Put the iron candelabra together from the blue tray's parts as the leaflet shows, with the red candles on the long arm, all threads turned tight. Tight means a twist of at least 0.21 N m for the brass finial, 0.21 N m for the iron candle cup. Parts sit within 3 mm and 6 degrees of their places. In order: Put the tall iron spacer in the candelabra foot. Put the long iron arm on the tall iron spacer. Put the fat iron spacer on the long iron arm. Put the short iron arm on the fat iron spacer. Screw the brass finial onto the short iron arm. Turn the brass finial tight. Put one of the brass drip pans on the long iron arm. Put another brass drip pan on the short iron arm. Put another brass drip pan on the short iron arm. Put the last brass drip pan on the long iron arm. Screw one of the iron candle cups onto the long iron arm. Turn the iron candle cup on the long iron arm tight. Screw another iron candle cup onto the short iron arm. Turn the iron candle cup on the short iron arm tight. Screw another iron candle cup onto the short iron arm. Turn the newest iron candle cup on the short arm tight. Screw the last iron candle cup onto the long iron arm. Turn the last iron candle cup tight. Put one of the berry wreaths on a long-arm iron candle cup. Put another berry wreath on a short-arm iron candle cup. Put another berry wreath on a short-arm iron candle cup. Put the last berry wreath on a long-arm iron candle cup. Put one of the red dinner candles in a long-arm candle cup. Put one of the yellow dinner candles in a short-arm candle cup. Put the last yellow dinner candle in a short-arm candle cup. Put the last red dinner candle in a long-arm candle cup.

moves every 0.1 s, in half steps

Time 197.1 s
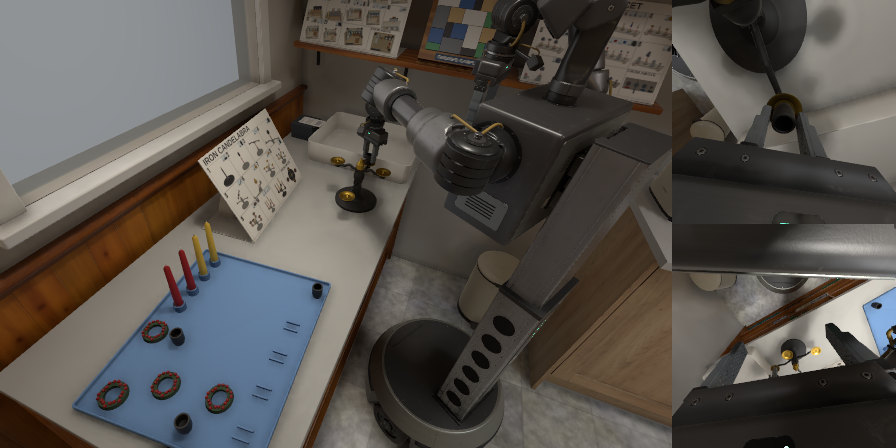C540 R600580464500600500438500421110e649495509 L549665548500600500433500574036e542578489

L501500498500388500500e500502500
L500500500500390500500e504500500
L500500500501390498500e498502499
Re500500500 L500498500501406498500e500498500
L500500500500426500482
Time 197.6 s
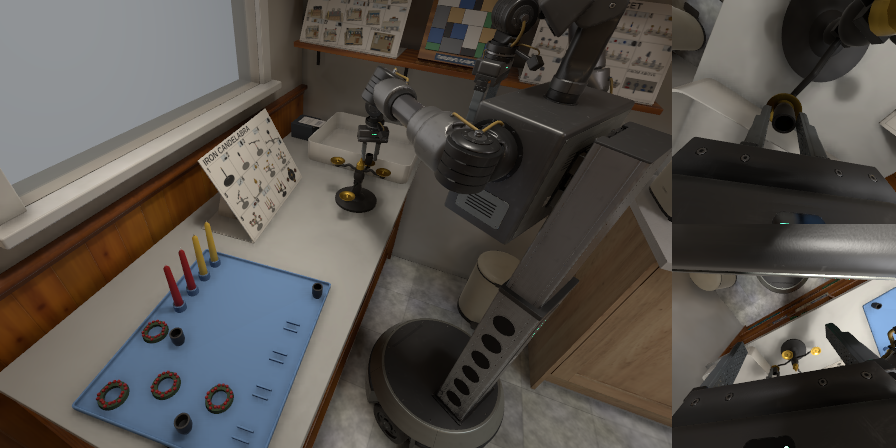C540 R600581464500600500438500421110e648495510 L549665548500600500401500490036e542578489

L500502500500452500500
L502498501500470500500
L501500498500494500500e499494497
L501500498500516500500
L501500498500542500500
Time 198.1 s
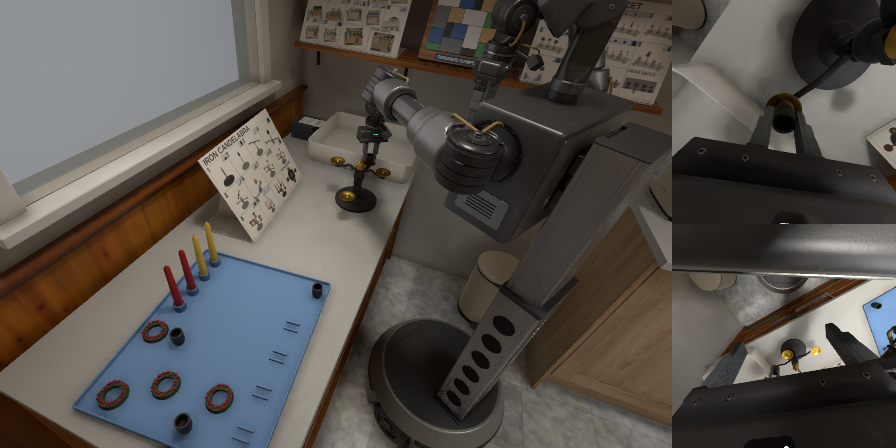C540 R600580464500600500438500421110e649495509 L549665548500600500402500481028e542578489

L501500498500562500500
L501500498500584500500
L501500498500600500500
L500500500500606500500
L500500500500606500500
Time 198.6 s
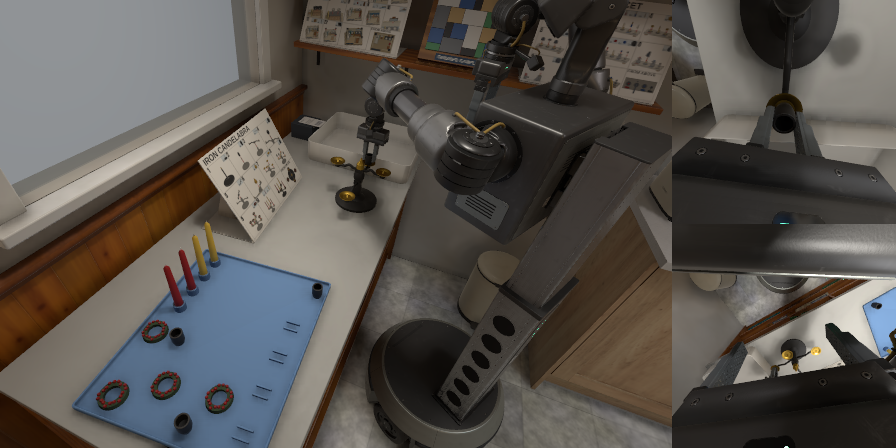C540 R600580464500600500438500421110e649495509 L549665548500600500419500559028e542574489

L500500500500604500500e504490500
L500500500499606502500e499496502
L500500500499606502500e499498502
L500500500500608500500e497502501
L500500500500606500500
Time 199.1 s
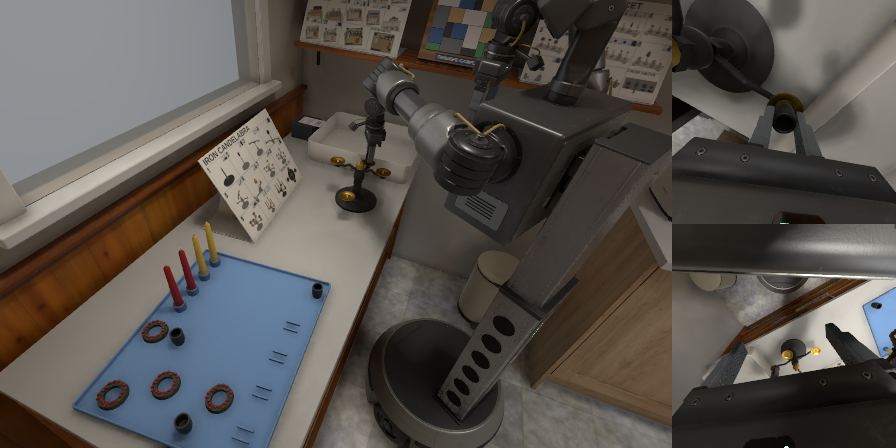C540 R600580464500600500438500421110e649495509 L549665548500600500503500600028e543573489

L499500502500604500500e499500502
L499500502500606500500e499504502
L499500502500606500500e497500501
L499500502500606500500e497498501
L499500502502606501500e496500498
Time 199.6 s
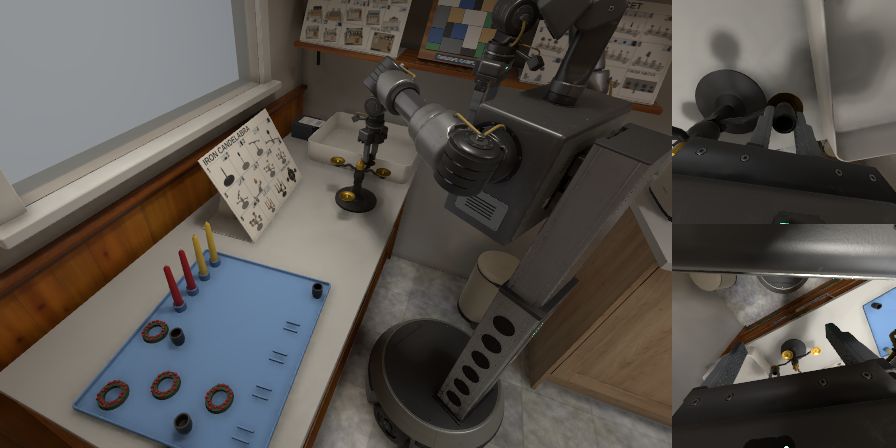C540 R600580464500600500438500421110e649495509 L549665548500600500584500555028e543573489

L499500502502608501500e496502498
L499500502500606500500e502500501
L501500503500606500500e504500502
L501500503500606500500e499502502
L501500503500606500500
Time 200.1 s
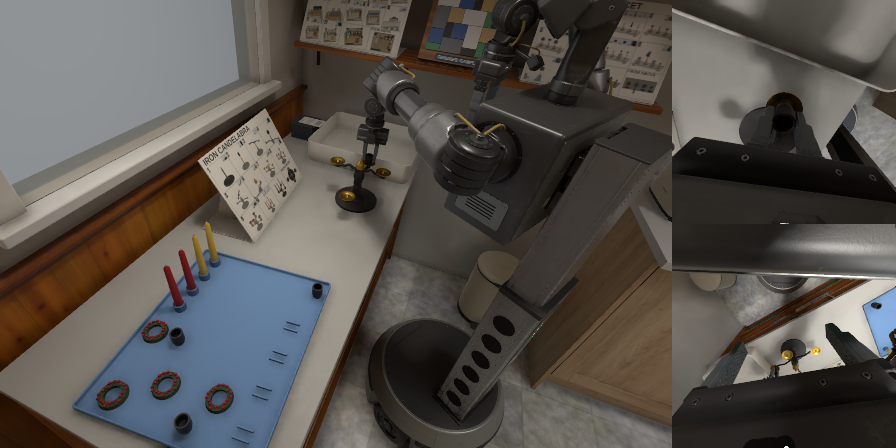C540 R600580464500600500438500421110e649495509 L549665548500600500593500462028e543573489

L501500503500606500500e497498501
L501500503500608500500e497504501
L501500503501606498500e498502499
L502500501501606498500e496500498
L502500501500604500500
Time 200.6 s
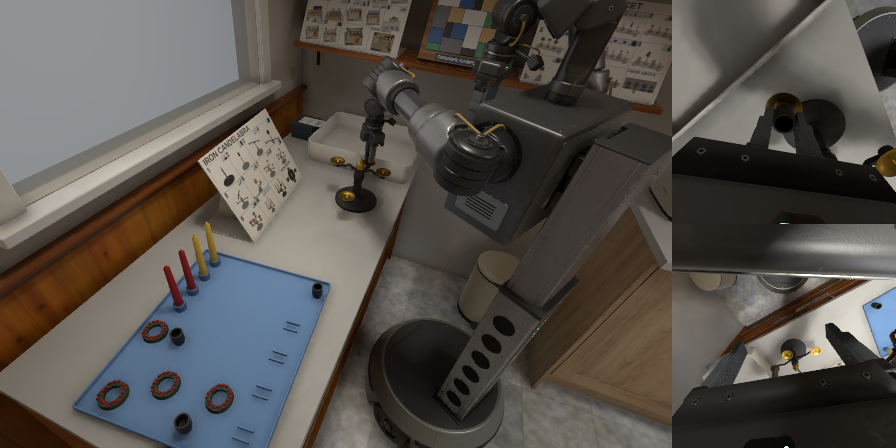C540 R600580464500600500438500421110e649495509 L548665548500600500522500402028e543573489

L502500501500590500500
L502500501500568500500
L502500501500538500500
hold
hold
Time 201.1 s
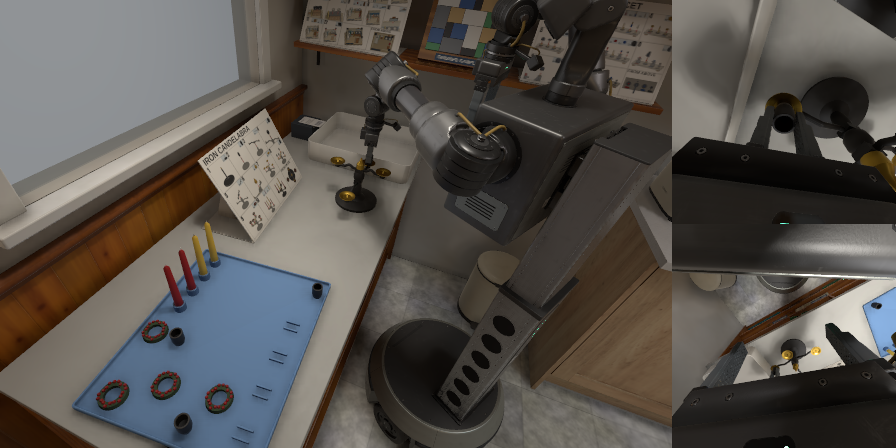C540 R600580464500600500438500421110e649495509 L548665548500600500480500402028e544570489

hold
L502500501500492500510
L502500501500480500508
L502500501500458500500
L500500500500434500500
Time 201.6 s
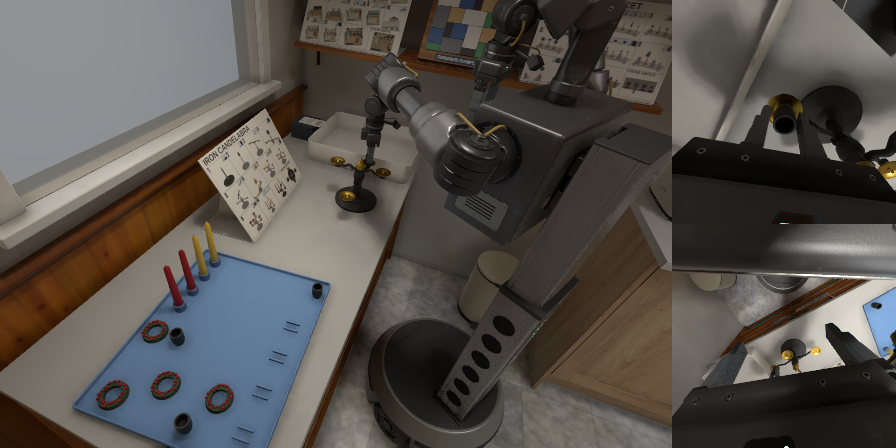C540 R600580464500600500438500421110e649495509 L549665548500600500501500400036e544571489

L500500500500410500500
L498500499500394500500
L498500499500388500500
L501500498500386500500
L500500500500386500500
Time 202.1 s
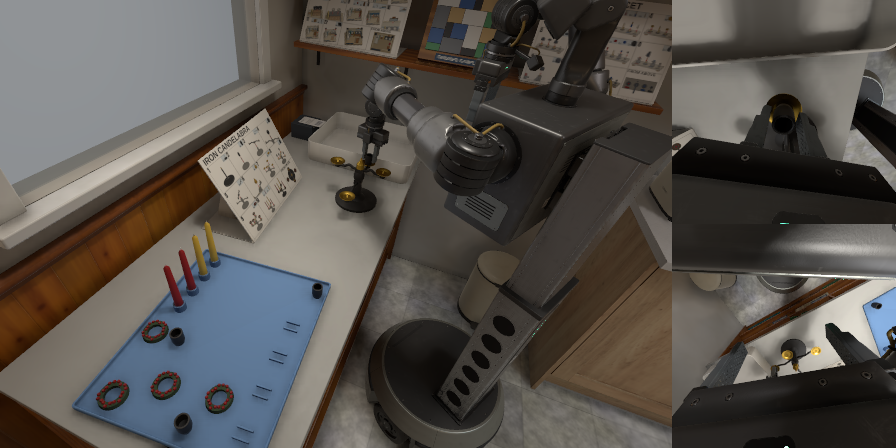C540 R600580464500600500438500421110e649495509 L549665548500600500583500445036e542577489

L500500500500388500500e499512502
L501502498500388500500e500506500
Re500500500 L500500500500386500500e502498501
L500500500500386500500
L501500498500386500500e502500501
